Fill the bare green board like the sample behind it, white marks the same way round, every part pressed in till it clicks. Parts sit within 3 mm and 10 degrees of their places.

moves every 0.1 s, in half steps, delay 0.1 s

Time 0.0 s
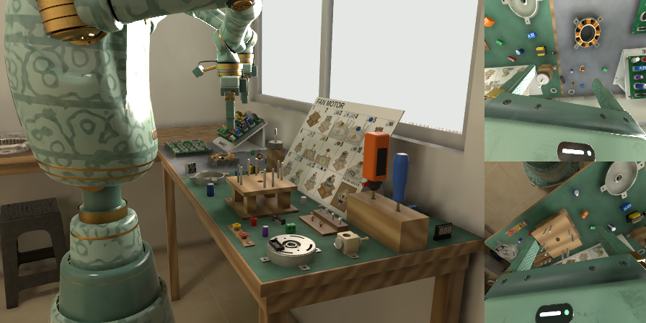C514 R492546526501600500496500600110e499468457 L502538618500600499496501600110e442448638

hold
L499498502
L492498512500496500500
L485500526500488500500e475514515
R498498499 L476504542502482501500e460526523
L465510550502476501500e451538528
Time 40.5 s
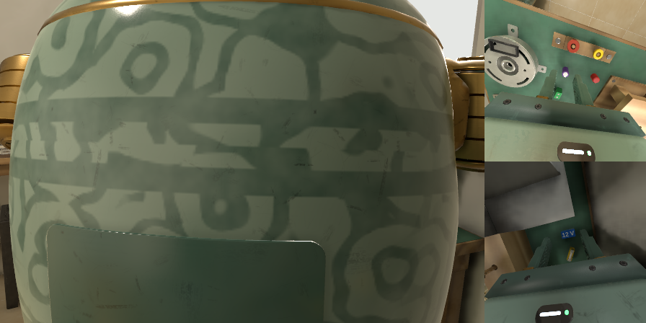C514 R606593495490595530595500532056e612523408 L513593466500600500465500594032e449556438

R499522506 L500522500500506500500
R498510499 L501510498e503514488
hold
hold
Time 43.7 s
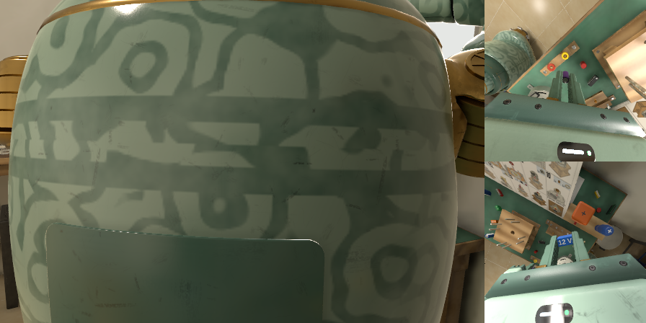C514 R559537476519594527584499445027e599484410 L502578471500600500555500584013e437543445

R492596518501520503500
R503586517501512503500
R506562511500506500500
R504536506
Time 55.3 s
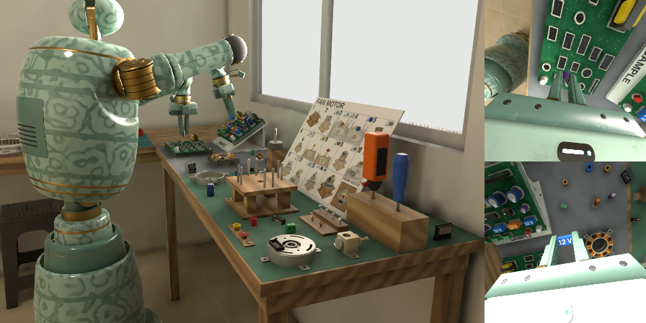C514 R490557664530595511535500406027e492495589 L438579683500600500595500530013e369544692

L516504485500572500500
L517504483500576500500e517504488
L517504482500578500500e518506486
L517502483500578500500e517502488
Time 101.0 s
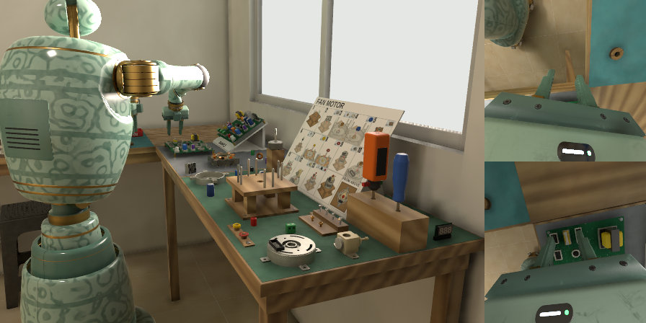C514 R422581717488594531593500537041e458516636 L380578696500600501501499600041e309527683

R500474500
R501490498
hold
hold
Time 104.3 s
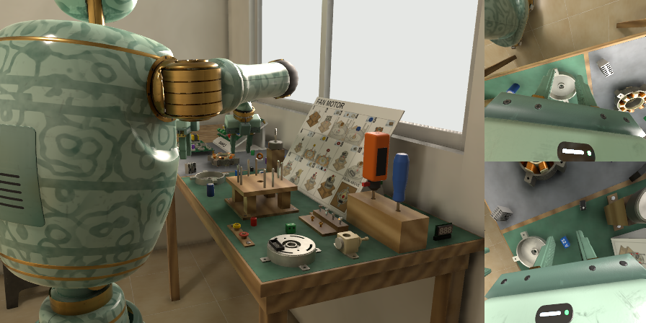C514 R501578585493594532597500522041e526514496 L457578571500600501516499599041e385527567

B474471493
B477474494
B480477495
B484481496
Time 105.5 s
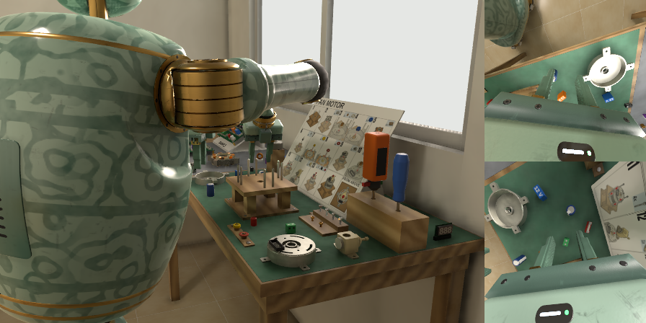C514 R513578559494595532598500519041e535514472 L469578546500600501519499598041e396527546

R501468498500500500521 L509502491500490500500
R498434499 L517508482500476500500
R498408499 L530516470500460500500
R501396498 L538526462501448498500
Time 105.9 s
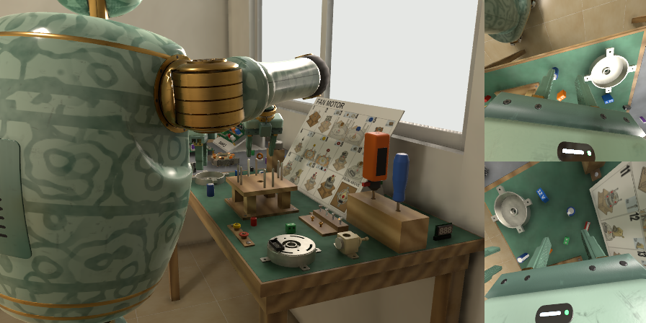C514 R513569558493594532598500519062e535507471 L471580543500600500506500600041e400527545

R504390495 L530530470501458498500
R510392489 L517528483500476500500
R523400473496498498500 L506516492
R542414458 L502506496
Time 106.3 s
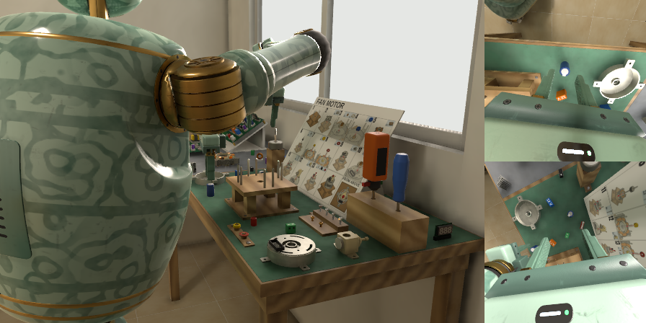C514 R515545557494595532598500520062e535494468 L477586538499600500480500598041e405529544

R558440441494498499500
R572464428492496498500
R579484422492496498500
R581498421492498498500
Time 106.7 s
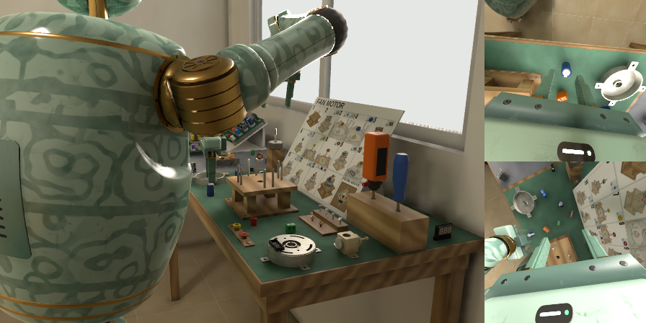C514 R529534543494596528598500522062e545488455 L477587538500600500480500598041e405529544

R581504421492498498500
R581504421490496498500
R580504418490496498500
R580504418492496498500
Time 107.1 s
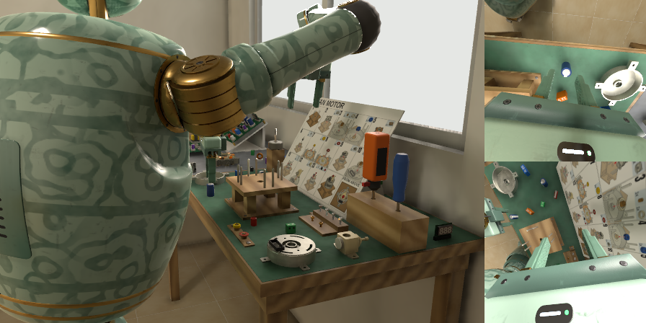C514 R544534528495597523597500524062e552488444 L477586538500600500480500598041e405529544

R582506419492496498500
R581504421490498498500
R581504421491498496500
R581504421491496496500
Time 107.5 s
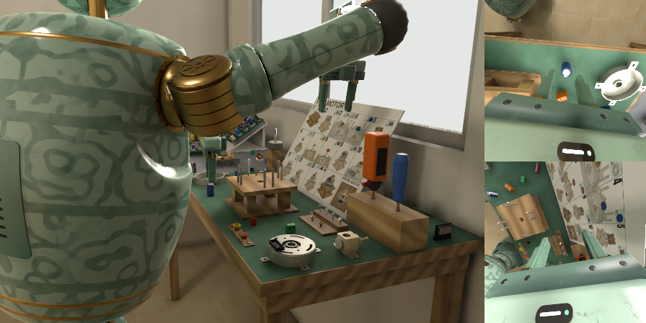C514 R564535509495599516596500526062e559489427 L477586538500600500480500598041e405529544

R580504418490496498500
R582502419492498498500
R581504421493498497500
R581504421491496496500
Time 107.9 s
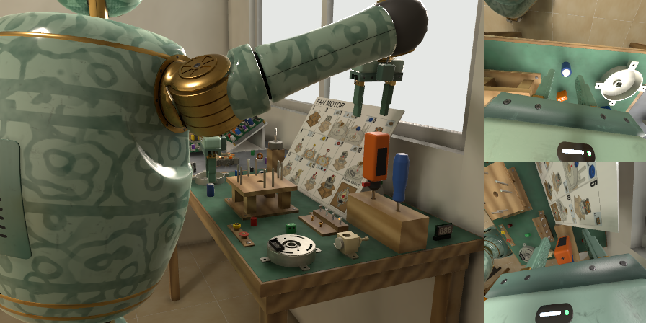C514 R579535494496599511596501529062e561490418 L477586538500600500480500598041e405529544

R581502421491496496500
R579506420491498496500
R579518422491498496500
R574532427493498497500
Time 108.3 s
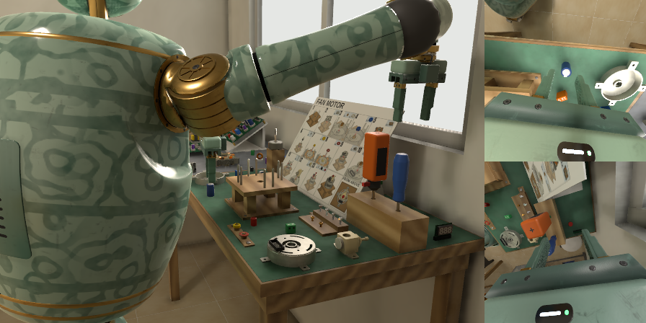C514 R597536476498600506595500531062e562491411 L477586538500600500480500598041e405529544

R564556439493498497500
R549580452495498497500
R530598470
R514606484498500499500
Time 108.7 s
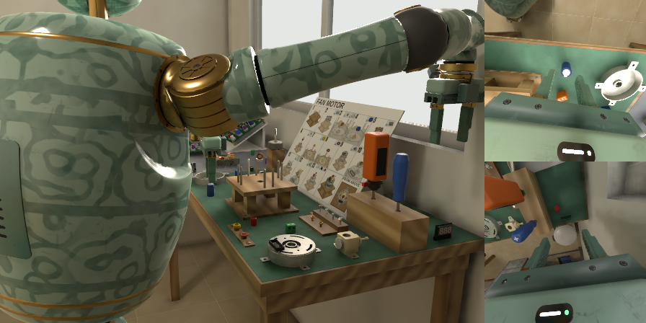C514 R611551462499600501595500533062e565500407 L477586538500600500480500598041e405529544

R505606494
R501606498
R500594500
R498578499
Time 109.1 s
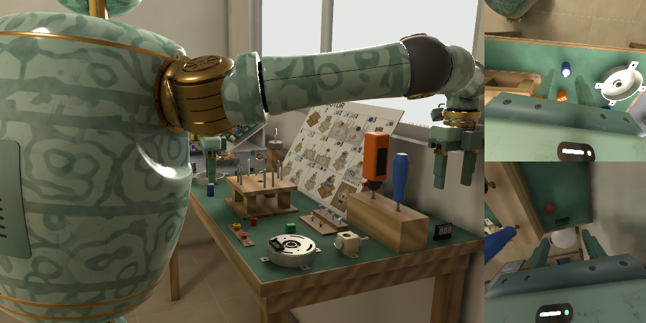C514 R613575461499600500594501533062e566509408 L477586538500600500480500598041e405529544

R497556501
R498538499
R500520500
hold
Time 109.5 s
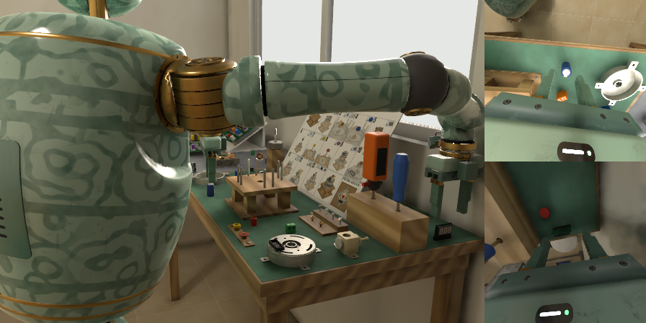C514 R613587461500600500595500533062e566513409 L477586538500600500480500598041e405529544

hold
hold
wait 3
R493494497 L497524501
R487494494 L495546502500498500500
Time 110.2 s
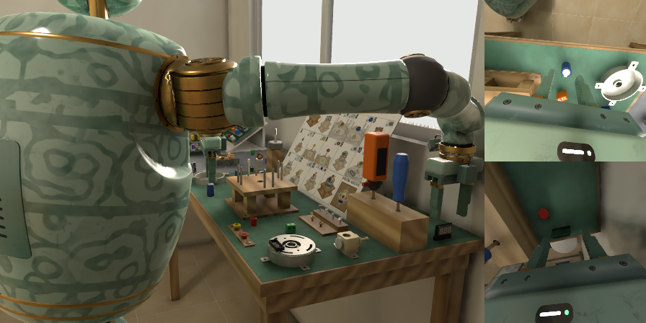C514 R612587461500600500594500533062e566513408 L477587538500600500480500598041e405530543

R489522495 L495540502
R494550495 L497524501
R497548496 L500512500
R498528499
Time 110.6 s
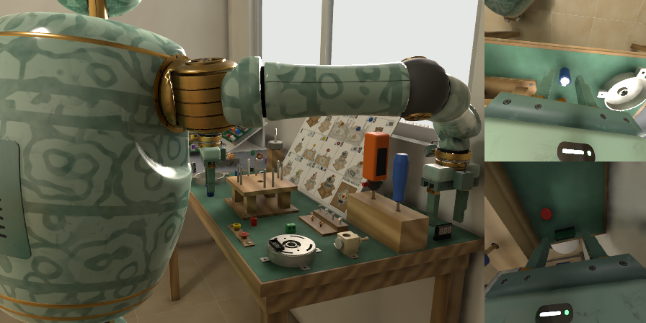C514 R611593460500600500594500533062e566516408 L477595538499600500479500598041e405534542

R498510499
R498502499
hold
hold
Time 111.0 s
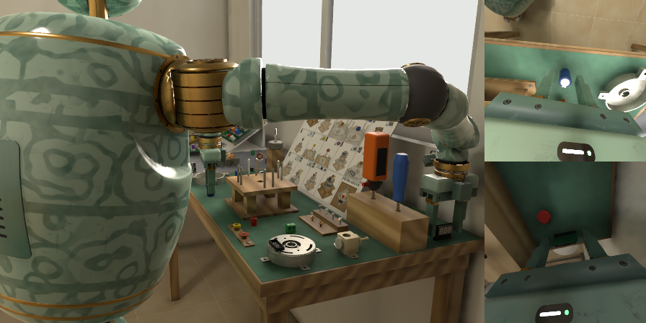C514 R611596460500600500595500533062e566516408 L477595538500600500479500598041e405534542

R498498499501500498460 L500498500501500498460
R498498499501500498460
R501498498500500500460 L499500497500500500500
R501498498500500500490
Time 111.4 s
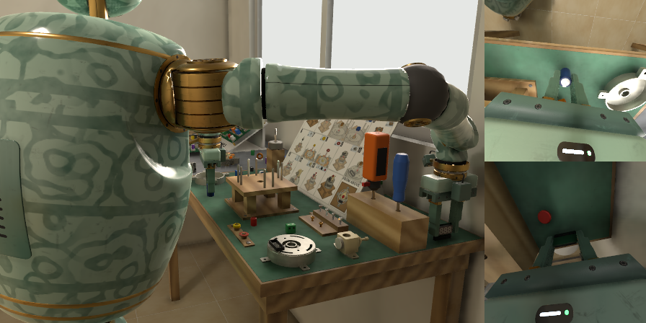C514 R611596460500600500594500533043e566516408 L477595538500600500479500598021e404534543

R500494500500500500490 L498496499500504500500
R500468500500500500490 L500476500500520500500
R498440499 L500454500500540500500
R498414499 L498448499499562502500
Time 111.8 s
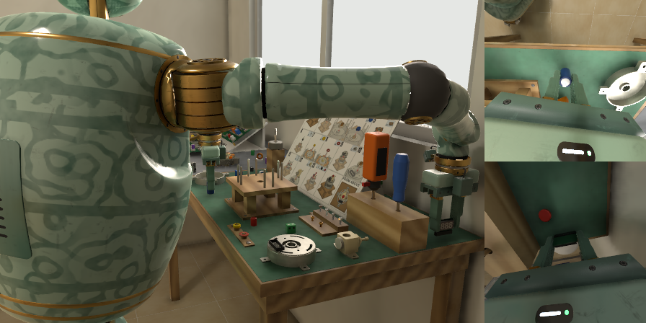C514 R611589460501600500594499533043e566514406 L477590538500600500495500600021e404532543

R498398499 L498452499499578502500
R498392499 L500458500500586500500
R498392499 L500462500500584500500e503502499
R498390499 L499472497499566502500
